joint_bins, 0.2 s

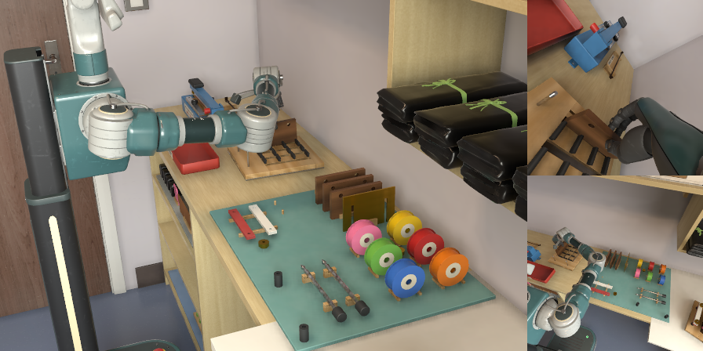R joints 80 -1 -81 69 74 -51 -22, 588 263 95, 32 3 -95, 7 100 6, 7, tips 15 37 125, 24 59 125, 6 59 125, -10 43 56, -22 41 51. Torso joints 591. Base. Camera -57 -1569 833, 28 86 -43, 94 -33 -4

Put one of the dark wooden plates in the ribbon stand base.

127 129 128 130 128 129 129 0 128 128 128 128 128 128 128 128 128 128 128 128 128 128 128 128 128 128 128
